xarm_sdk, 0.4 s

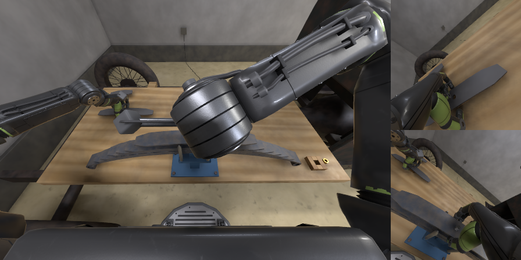R 299 3 175, 3 1 -100, 100 1 3, 33, tips 15 22 124, 23 71 126, 6 69 125, -11 43 56, -22 42 51. L 558 341 12, 0 0 -100, -100 0 0, 34, tips 15 -13 110, 15 -80 110, 6 -44 74, -10 -40 66, -22 -39 60. Base. Head 0 52. Camera 97 2 467, 61 0 -79, 0 -100 0
right.set_servo_cartesian([299.1, 3.5, 174.6, 178.3, -0.4, 90.5])
right.set_gripper_position(292)
right.move_thumb(15.2, 21.6, 124.4)
right.move_index(22.8, 70.8, 125.8)
right.move_middle(5.8, 68.5, 125.0)
right.move_ring(-10.6, 43.4, 55.7)
right.move_little(-22.2, 42.2, 51.0)
left.set_servo_cartesian([558.2, 340.8, 11.6, -179.9, -0.1, -89.8])
left.set_gripper_position(299)
left.move_thumb(15.3, -13.2, 109.5)
left.move_index(15.5, -80.2, 110.3)
left.move_middle(6.3, -43.6, 73.8)
left.move_ring(-9.8, -40.0, 65.8)
left.move_little(-21.6, -39.2, 59.7)
base.move(0.0, 0.0, 0.0)
head.move(-0.2, 52.0)

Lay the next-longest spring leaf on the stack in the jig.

right.set_servo_cartesian([299.1, 3.5, 173.7, 178.3, -0.4, 90.5])
right.set_gripper_position(164)
right.move_thumb(15.2, 27.6, 123.4)
right.move_index(22.8, 66.7, 124.8)
right.move_middle(5.8, 66.5, 124.0)
right.move_ring(-10.8, 43.7, 55.4)
right.move_little(-21.8, 42.2, 51.2)
left.set_servo_cartesian([557.9, 340.8, 11.2, -179.9, 0.0, -89.8])
left.set_gripper_position(257)
left.move_thumb(16.3, -18.2, 106.5)
left.move_index(16.5, -75.2, 107.3)
left.move_middle(6.3, -43.6, 73.9)
left.move_little(-21.4, -39.3, 59.8)
